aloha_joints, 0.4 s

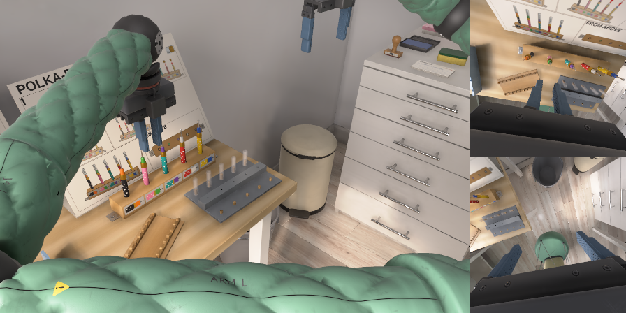R joints 93 34 -62 113 -75 116 -97, 636 -81 308, 0 0 -100, 0 -100 0, 110. L joints 105 58 -96 109 100 -94 56, 730 322 164, 0 0 -100, 9 -100 0, 22. Torso joints 444. Camera 108 635 620, 61 -53 -59, -65 -76 1
[1.841, 1.013, -1.671, 1.900, 1.737, -1.646, 0.977, 0.20, 1.629, 0.599, -1.091, 1.972, -1.314, 2.018, -1.700, 1.00, 0.444]

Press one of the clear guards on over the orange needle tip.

[1.827, 0.956, -1.683, 2.000, 1.736, -1.599, 1.108, 0.20, 1.630, 0.597, -1.091, 1.971, -1.314, 2.018, -1.699, 1.00, 0.443]
